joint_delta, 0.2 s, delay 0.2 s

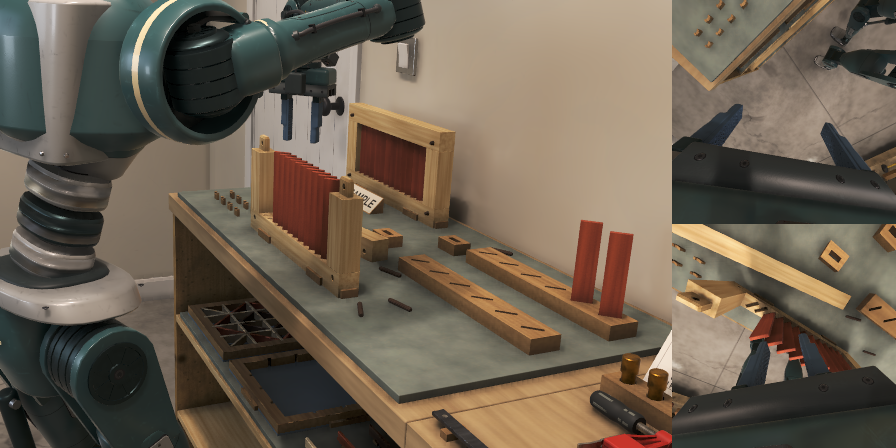R joints 106 13 -100 87 -74 84 50, 458 -3 224, 0 0 -100, 38 -93 0, 42. L joints 126 84 -107 123 -76 104 -34, 330 363 272, 0 0 -100, -96 -27 0, 110. Torso joints 461. Base. Camera -611 -1037 484, 72 64 -27, 67 -74 4

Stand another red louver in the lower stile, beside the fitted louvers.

R520646478561499514413503 L500499500500501501500500
